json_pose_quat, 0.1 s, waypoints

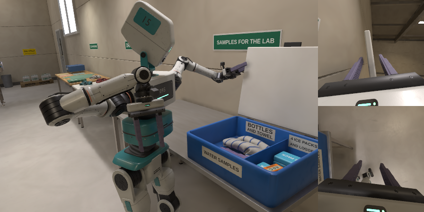R 309 -313 312, 18 -11 -98, -54 -84 0, 69. L 387 630 489, 86 -28 41, -38 -91 18, 62. Base. Camera 799 -906 687, -58 77 -28, 81 58 -7
{"right": {"position": [0.309, -0.313, 0.312], "rotation": [0.029, 0.955, -0.277, 0.102], "gripper": 0.069}, "left": {"position": [0.387, 0.630, 0.489], "rotation": [0.214, 0.540, -0.033, 0.813], "gripper": 0.062}, "base": [0.000, 0.000, 0.000]}

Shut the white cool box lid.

{"right": {"position": [0.308, -0.313, 0.312]}, "left": {"position": [0.387, 0.629, 0.489], "rotation": [0.212, 0.540, -0.034, 0.814], "gripper": 0.055}}
